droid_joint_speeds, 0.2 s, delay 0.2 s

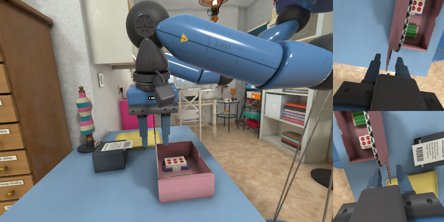R joints 0 50 61 14 -109 -86, 695 -168 195, 2 22 -97, 100 0 2, 36. L joints -5 50 60 14 -107 -81, 695 108 194, 1 -23 -97, -100 0 -2, 36. Torso joints 677. Base. Camera 697 441 325, -9 -98 -20, -99 10 -6

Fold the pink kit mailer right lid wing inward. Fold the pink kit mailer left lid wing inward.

[-0.01, 0.03, -0.08, 0.00, 0.03, 0.00, 0.62, 0.00, 0.03, -0.06, 0.00, 0.02, 0.00, 0.62, 0.000, 0.000, 0.000, 0.00]
